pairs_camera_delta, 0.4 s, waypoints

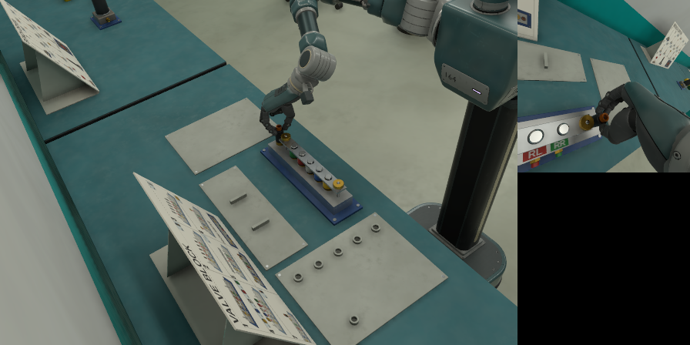R 54 -118 1288, 10 70 71, -99 -2 16, 13, tips 5 32 123, 25 57 124, 7 63 126, -10 42 56, -22 41 51. Base. Camera 1733, -11 -70 -71

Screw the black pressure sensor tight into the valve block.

position x=+1 y=-2 z=+1 rotation rx=+0.3 ry=+0.9 rz=+0.0 grip=-13 thumb thumb_x=+2 thumb_y=+2 thumb_z=-1 index index_x=+0 index_y=-1 index_z=+0 middle middle_x=+0 middle_y=-1 middle_z=+0 ring ring_x=+0 ring_y=+0 ring_z=+0 little little_x=+0 little_y=+0 little_z=+0 | base forward=+0 left=+0 turn_left=-0.1
